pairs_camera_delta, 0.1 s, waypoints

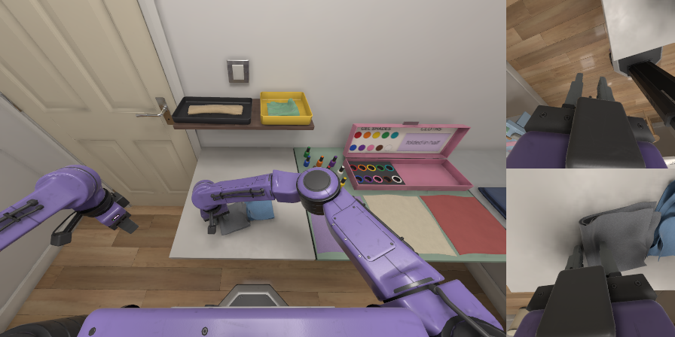R -132 210 697, 9 62 78, 94 -31 13, 34. L -380 171 511, -1 64 76, 87 38 -32, 30. Base. Head 0 50. Camera 684, 0 -64 -77

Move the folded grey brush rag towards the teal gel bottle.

R: position x=+5 y=-1 z=+1 rotation rx=+0.6 ry=+1.2 rz=-1.0 grip=-9 | L: position x=+0 y=+0 z=+1 rotation rx=+0.0 ry=+0.2 rz=+0.1 | base forward=+0 left=+0 turn_left=+0.0 | head pan=-0.3 tilt=-0.1
